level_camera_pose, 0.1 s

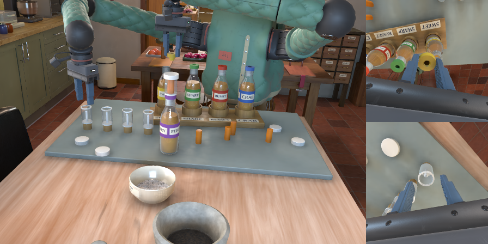R -307 400 1086, 1 100 0, -74 0 67, 51. L -26 258 1192, 1 100 -1, -93 1 38, 31. Base. Camera 1449, 2 40 92, 100 -4 0
R423600521501600500426500567051 L493565548501600499407501538031 B500500500

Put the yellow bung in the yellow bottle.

L489567553500600499407500538021
